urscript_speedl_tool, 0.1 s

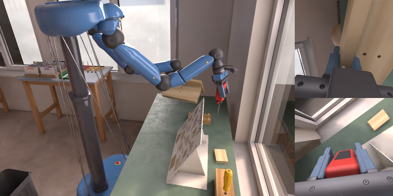R 402 558 1098, 24 95 -20, -63 0 -78, 46. L 233 660 1532, 31 80 52, -40 60 -69, 19. Base. Camera 1648, -3 46 89, 100 6 0

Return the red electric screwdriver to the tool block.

speedl(in_tool([0.144, 0.206, 0.061, -0.23, 0.00, 0.71]), a=5) # right
rq_move(156) # right
speedl(in_tool([-0.003, 0.043, 0.043, -1.06, -0.27, -0.51]), a=5) # left
rq_move(255) # left
set_base([0.000, 0.000, 0.00])
